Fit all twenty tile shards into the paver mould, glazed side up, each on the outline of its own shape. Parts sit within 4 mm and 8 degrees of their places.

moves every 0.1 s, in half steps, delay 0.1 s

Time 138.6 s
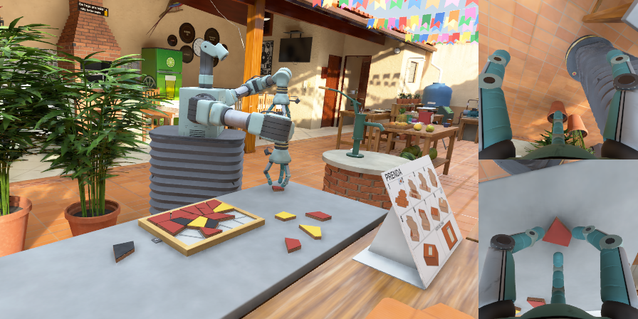C513 R547604595500600500599500511047t500468647i528516647m473515647e530536527 L557548703500600499518499402142t500582647i571459647m429459647e523504763

R498522499t500506500m505497500
Rt500506500i495497500
Rt500506500i495497500m505497500
Rt500506500i499499500m501499500
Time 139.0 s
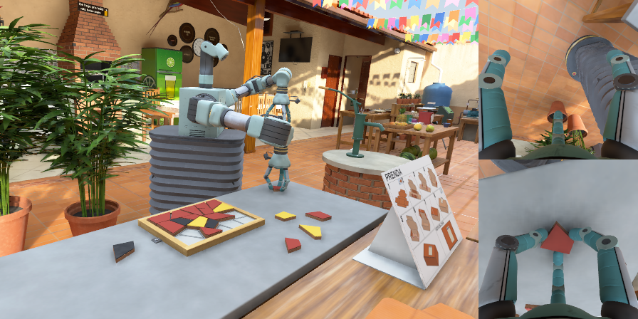C513 R547607595500600501599500511036t500475648i523513648m477513647e530537527 L557548703500600499518499402142t500582647i571459647m429459647e523504763

Rt500504498i495497498m505497498
Rt500506497i491495496m509495496
hold
R498496499m508496497
R497482500i492496497
R497468497500502500500
R496454483500508500500
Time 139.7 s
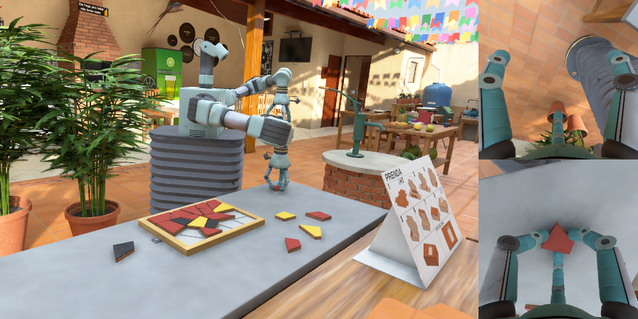C513 R547606595500600501599500511035t500475647i522513647m478512647e530536527 L558548703500600499518500402142t500582647i571459647m429459647e523504763

R492448462499518502500
R485446425497536503500
R477448390496554505500
R468460361495570506500
